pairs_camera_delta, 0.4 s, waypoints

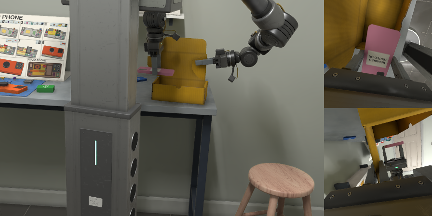R 154 -193 1716, -98 9 19, -16 30 -94, 8. L -22 -160 1682, 3 94 33, -16 33 -93, 71. Base. Camera 495, 5 -95 -31

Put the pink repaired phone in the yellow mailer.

R: position x=+0 y=+0 z=+0 rotation rx=+0.0 ry=+0.0 rz=-0.1 grip=-8 | L: position x=+97 y=+24 z=+2 rotation rx=+0.2 ry=+0.1 rz=-0.2 grip=-8 | base forward=+0 left=+0 turn_left=+0.0
